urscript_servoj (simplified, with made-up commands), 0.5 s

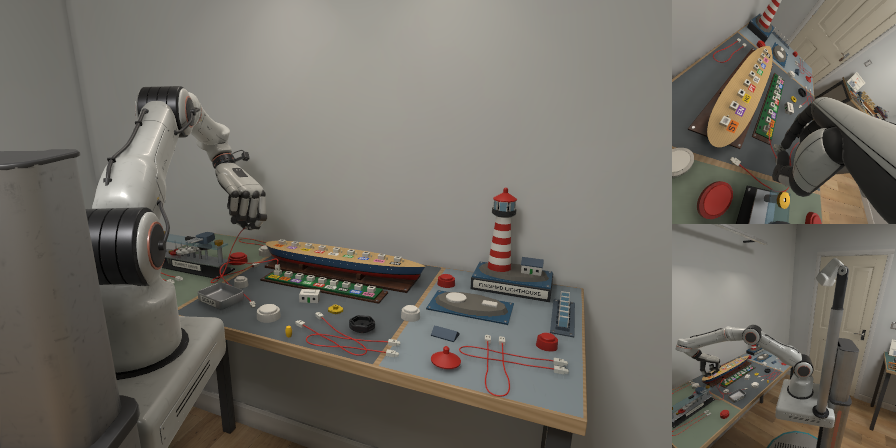R joints -8 53 56 -68 126 85, 680 -4 131, -11 8 -99, -54 -84 -1, 0, tips 24 52 154, 26 79 157, 9 64 89, -14 61 79, -31 60 72. Torso joints 554. Base. Camera -574 -410 534, 95 11 -29, 11 -99 -2
servoj([-0.1410, 0.9196, 0.9734, -1.1788, 2.1989, 1.4834])
rq_move(255)
set_thumb([0.024, 0.052, 0.154])
set_index([0.026, 0.079, 0.157])
set_middle([0.009, 0.064, 0.089])
set_ring([-0.014, 0.061, 0.079])
set_little([-0.031, 0.060, 0.072])
set_torso([0.554])
set_base([0.000, 0.000, 0.0000])

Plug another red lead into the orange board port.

servoj([-0.1452, 0.8954, 0.9507, -1.2380, 2.2874, 1.4092])
set_thumb([0.025, 0.057, 0.152])
set_index([0.027, 0.074, 0.154])
set_middle([0.009, 0.063, 0.090])
set_ring([-0.015, 0.061, 0.079])
set_little([-0.031, 0.060, 0.073])
